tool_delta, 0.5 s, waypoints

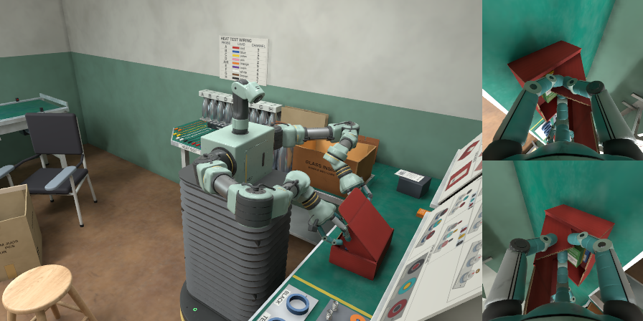R 350 684 896, 68 68 -27, -25 57 78, 21, tips 0 -19 146, 16 9 146, -16 9 146. L 483 690 1071, 41 66 -62, 85 -53 0, 0, tips 0 7 145, 6 -1 146, -9 -6 147. Base. Camera 801, 1 41 91, 100 -1 0

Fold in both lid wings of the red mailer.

R515452450465518480499i500500500m501500500 L500499501501500500509t500486491i480509486m520513485 B500500500
